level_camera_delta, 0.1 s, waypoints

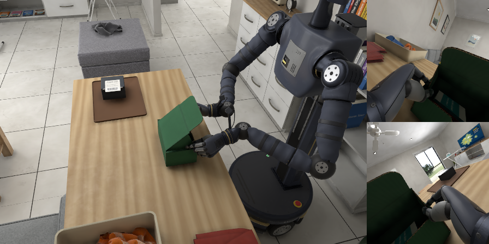R 7 835 965, -74 22 -64, -67 -21 71, 0, tips 19 44 123, 15 59 127, 6 45 63, -10 43 56, -22 42 51. L 48 832 789, -86 45 25, 39 24 89, 3, tips 13 -34 125, 15 -59 127, 7 -45 63, -10 -43 56, -22 -42 51. Base. Camera 927, 2 67 74, 100 -3 0

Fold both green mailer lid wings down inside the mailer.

R501505496500498498501t502524488i507466483m500500500r500500500l500500500 L510489502500502499510t500508499i499491498m500500502r500501502l501501501 B500500501
